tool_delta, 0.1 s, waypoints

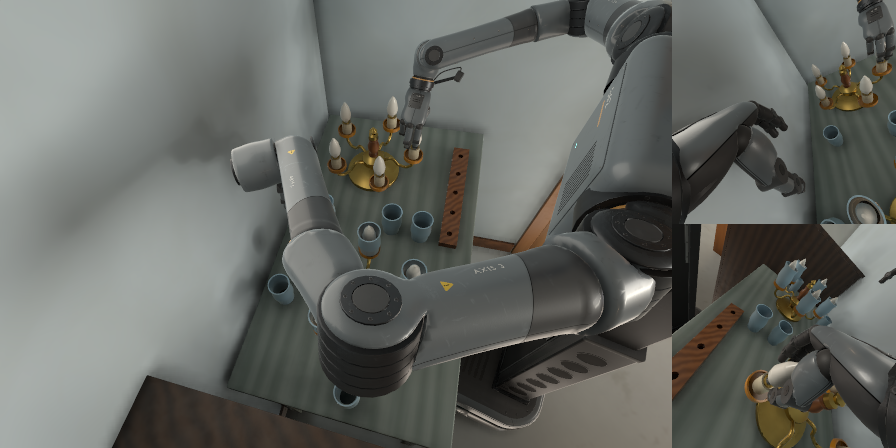R 160 837 784, -1 100 1, -40 1 -92, 43, tips 17 17 124, 26 76 125, 6 77 125, -13 40 66. L -168 654 496, 0 100 0, 19 0 -98, 76, tips 16 0 124, 28 -93 125, 6 -93 125, -13 -40 67. Base. Camera 1018, -7 86 51, 100 8 0

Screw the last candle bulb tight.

R500502500499501428501t500499500i500500500m500499500r500500500 L500500500501500498499t500500500i500500500m500501500r500500500 B500500500
